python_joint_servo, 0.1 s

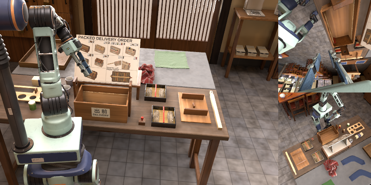R joints -13 9 -13 113 -28 82 -66, 340 -128 1152, -34 -49 -80, 93 -31 -20, 34. Torso joints 405. Base. Camera -965 -231 1931, 81 -12 -58, -11 -99 5
arm.servo_j([-0.234, 0.157, -0.228, 1.969, -0.484, 1.432, -1.144])
arm.gripper.move(0.034)
torso.move(0.405)
base.move(0.000, 0.000, 0.000)

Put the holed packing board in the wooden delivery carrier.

arm.servo_j([-0.226, 0.226, -0.222, 1.884, -0.346, 1.431, -1.064])
